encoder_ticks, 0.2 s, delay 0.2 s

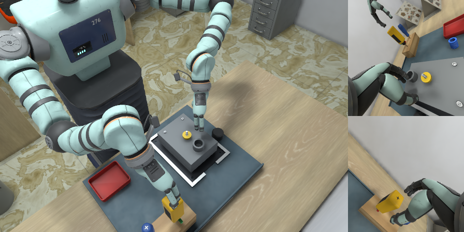R joints 66 15 -7 77 55 -121 62, 648 -144 278, -2 0 -100, 100 0 -2, 62, tips 13 2 105, 18 76 106, 3 77 105. L joints 71 61 -71 112 76 -58 49, 499 121 161, 0 0 -100, -76 65 0, 40, tips 13 -12 105, 18 -65 105, 4 -66 105. Torso joints 252. Base. Camera 864 -262 877, -49 37 -79, 66 75 -5
2803,2223,1971,2928,2673,669,2759,62,13,2,105,18,76,106,3,77,105,2857,2747,1242,3326,2912,1391,2611,40,13,-12,105,18,-65,105,4,-66,105,252,0,0,2048

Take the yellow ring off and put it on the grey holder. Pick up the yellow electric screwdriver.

2838,2228,1950,2843,2636,764,2712,62,13,2,105,18,76,106,3,77,106,2872,2697,1231,3295,2990,1430,2431,42,13,-12,104,18,-66,105,4,-67,105,252,0,0,2048
